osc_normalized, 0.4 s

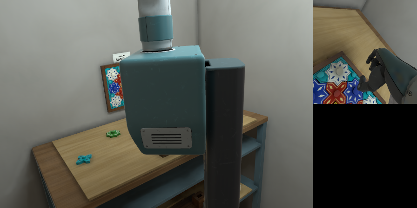R 40 -678 95, -1 -2 -100, -47 -88 2, 25, tips 17 19 107, 16 74 108, 7 43 74, -10 41 64, -22 40 58. Base. Camera -27 538 580, 15 -93 -33, -99 -13 -8

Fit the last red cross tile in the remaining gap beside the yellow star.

[-0.388, -0.345, 0.243, 0.015, -0.007, 0.003, 0.48, 0.000, 0.000, 0.000, 0.000, 0.000, 0.000, 0.000, 0.000, 0.000, 0.000, -0.009, 0.011, -0.001, 0.000, 0.009, 0.000, 0.000, 0.000]
